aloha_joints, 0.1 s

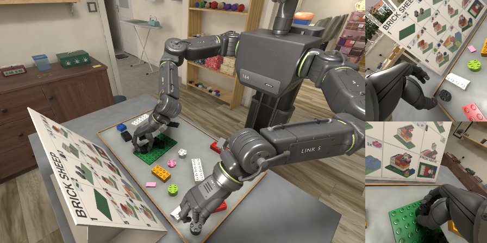R joints 92 18 -115 74 57 -70 117, 653 -115 32, 12 12 -99, 72 -69 1, 24, tips 13 20 104, 20 56 105, 4 57 104, -9 36 47, -18 35 43. L joints 86 38 -89 67 77 -52 17, 689 226 107, 0 0 -100, -96 27 0, 44, tips 13 -11 104, 20 -68 106, 5 -67 105, -8 -34 55, -18 -33 50. Torso joints 716. Base. Camera 864 376 535, -52 -62 -59, -77 63 1
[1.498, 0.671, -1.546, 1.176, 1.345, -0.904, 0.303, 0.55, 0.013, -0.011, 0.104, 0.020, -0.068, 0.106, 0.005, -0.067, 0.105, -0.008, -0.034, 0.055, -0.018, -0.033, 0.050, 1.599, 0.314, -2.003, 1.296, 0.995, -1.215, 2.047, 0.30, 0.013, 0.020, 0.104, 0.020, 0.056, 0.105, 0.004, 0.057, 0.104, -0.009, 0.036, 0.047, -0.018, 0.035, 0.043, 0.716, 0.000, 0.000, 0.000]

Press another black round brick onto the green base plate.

[1.465, 0.670, -1.551, 1.170, 1.329, -0.870, 0.305, 0.54, 0.013, -0.011, 0.105, 0.020, -0.067, 0.105, 0.005, -0.067, 0.105, -0.008, -0.034, 0.055, -0.017, -0.033, 0.050, 1.603, 0.316, -2.001, 1.300, 0.996, -1.220, 2.046, 0.13, 0.013, 0.022, 0.103, 0.020, 0.056, 0.104, 0.004, 0.056, 0.104, -0.009, 0.036, 0.047, -0.018, 0.034, 0.043, 0.716, 0.000, 0.000, 0.000]
